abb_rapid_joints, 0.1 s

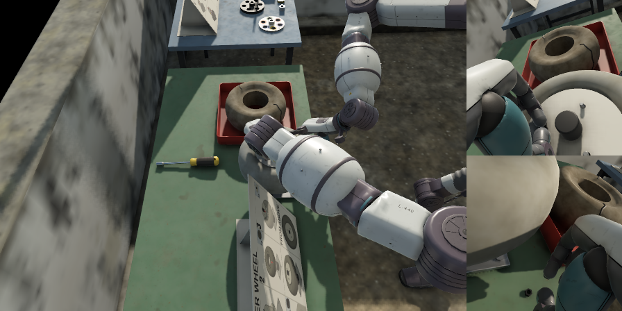R joints 99 40 -99 121 31 -96 128, 635 -96 36, 9 11 -99, 77 -63 0, 6, tips 25 39 133, 26 77 135, 9 54 93. L joints 115 34 -97 83 109 -49 -23, 804 14 171, -13 -5 -99, -41 91 1, 0, tips 24 -46 133, 27 -70 136, 9 -54 88. Torso joints 424. Base. Camera 836 691 1043, 6 -60 -80, -100 -3 -4
T_ROB_R: MoveAbsJ [98.5,39.6,-99.2,120.8,31.1,-95.8,128.1], vmax, fine, tool0;
T_ROB_R: g_MoveTo 5.6;
T_ROB_R: Set_thumb [24.5,39.2,132.7];
T_ROB_R: Set_index [26.5,76.6,135.2];
T_ROB_R: Set_middle [8.7,53.9,92.9];
T_ROB_L: MoveAbsJ [115.1,33.6,-96.5,82.7,109.4,-49.0,-23.0], vmax, fine, tool0;
T_ROB_L: g_MoveTo 0.0;
T_ROB_L: Set_thumb [24.0,-46.1,133.5];
T_ROB_L: Set_index [27.1,-70.5,135.8];
T_ROB_L: Set_middle [8.9,-54.0,87.9];
Set_torso [423.7];
Set_base [0.0,0.0,0.0];

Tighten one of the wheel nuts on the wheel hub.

T_ROB_R: MoveAbsJ [98.5,39.6,-99.2,120.8,31.2,-95.7,128.0], vmax, fine, tool0;
T_ROB_R: Set_thumb [24.5,39.4,132.3];
T_ROB_R: Set_index [26.6,75.9,135.2];
T_ROB_R: Set_middle [8.2,54.0,92.8];
T_ROB_L: MoveAbsJ [112.0,29.2,-91.5,73.5,118.0,-62.2,-46.5], vmax, fine, tool0;
T_ROB_L: Set_thumb [24.9,-52.4,130.3];
T_ROB_L: Set_index [28.1,-64.0,132.6];
T_ROB_L: Set_middle [8.9,-54.0,86.8];
